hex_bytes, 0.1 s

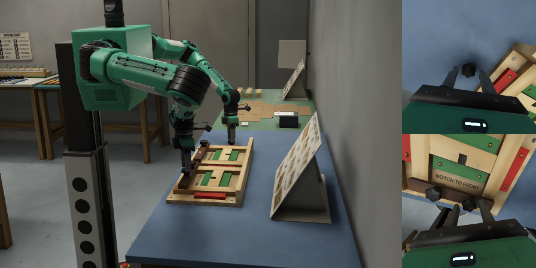R -76 583 1544, 1 100 0, 28 0 -96, 47. L 128 643 2068, 0 100 -1, 18 -1 -98, 52. Base. Camera 681, -1 29 96, 100 3 0

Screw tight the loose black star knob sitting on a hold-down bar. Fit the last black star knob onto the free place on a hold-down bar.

8077FD81F80080080091A808802817800800800864800800800
